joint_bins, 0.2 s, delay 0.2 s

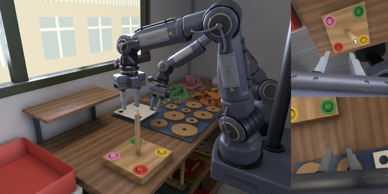R joints -34 49 -20 84 23 48 101, 522 39 143, 4 39 -92, 99 -11 0, 32. L joints -18 12 -30 91 -15 76 149, 426 339 285, 0 0 -100, -39 -92 0, 43. Torso joints 497. Base. Camera -85 923 591, 57 -75 -34, -80 -60 0

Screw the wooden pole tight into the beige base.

145 139 125 108 123 139 115 73 127 133 131 135 129 118 127 99 128 128 128 128
